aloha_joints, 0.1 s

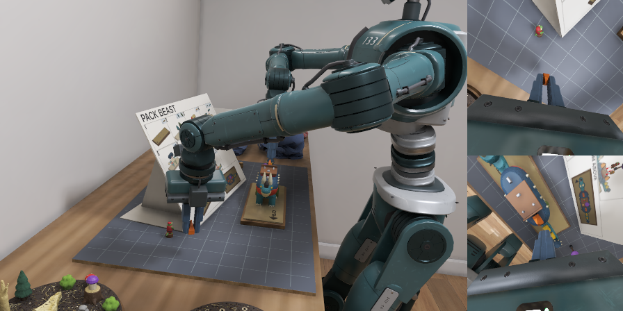R joints 85 29 -98 122 -100 83 24, 327 -61 139, 0 0 -100, 94 -34 0, 0. L joints 80 65 -102 96 -90 60 -37, 460 328 76, 9 -19 -98, -92 -40 -1, 11. Torso joints 460. Base. Camera 281 1112 461, 12 -95 -28, -99 -15 7
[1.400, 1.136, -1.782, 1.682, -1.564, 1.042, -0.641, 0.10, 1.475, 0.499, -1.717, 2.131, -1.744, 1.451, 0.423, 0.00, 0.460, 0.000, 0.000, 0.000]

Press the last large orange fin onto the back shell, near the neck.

[1.422, 1.123, -1.776, 1.850, -1.633, 1.078, -0.511, 0.00, 1.454, 0.598, -1.716, 2.185, -1.779, 1.457, 0.748, 0.00, 0.460, 0.000, 0.000, 0.000]
